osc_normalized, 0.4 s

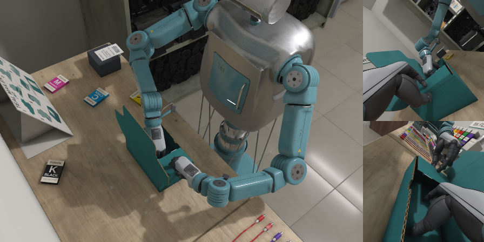R 472 24 17, 1 0 -100, 45 89 1, 53, tips 14 -1 125, 15 88 128, 6 45 63. L 488 144 87, 9 -54 -84, -12 83 -54, 9, tips 15 -28 123, 17 -61 123, 6 -43 69. Base. Camera 919 648 1169, -42 -48 -77, -79 61 5

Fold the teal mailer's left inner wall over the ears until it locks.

[0.000, 0.000, 0.000, 0.000, 0.000, 0.000, 0.22, 0.000, 0.000, 0.000, 0.000, 0.000, 0.000, 0.000, 0.000, 0.000, -0.005, -0.018, -0.038, 0.325, 0.048, -0.074, 0.64, 0.004, 0.023, 0.006, 0.002, -0.015, 0.001, 0.001, -0.001, 0.003, 0.000, 0.000, 0.000]
